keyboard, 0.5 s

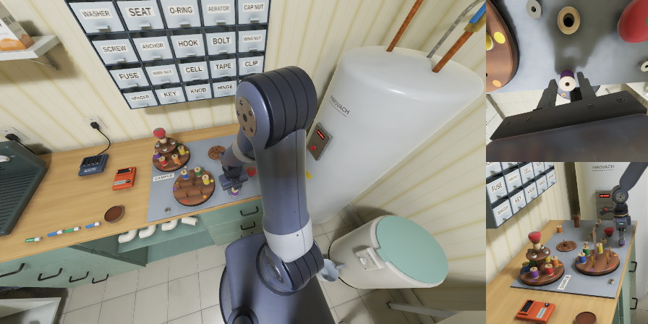R -35 654 360, 1 100 0, 89 -1 45, 41. Base. Camera 700, 0 78 62, 100 -1 0

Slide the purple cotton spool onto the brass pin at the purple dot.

> r1 w1 x40
